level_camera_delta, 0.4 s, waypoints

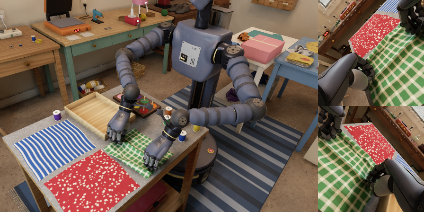R -117 731 723, -2 100 -2, -45 -3 -89, 0, tips 16 46 120, 21 59 124, 4 59 123, -12 59 122, -27 61 109. L 25 732 607, -2 100 -2, 78 3 62, 0, tips 17 -47 119, 21 -57 123, 4 -59 124, -13 -58 122, -28 -61 109. Base. Camera 1525, 4 59 81, 100 -7 0

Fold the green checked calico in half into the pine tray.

R500501500500500500500t499497502i499497500m500499501r500498500l500498500 L502502500500500500500t499506504i500500501m500500501r500501500l500501500 B500500500
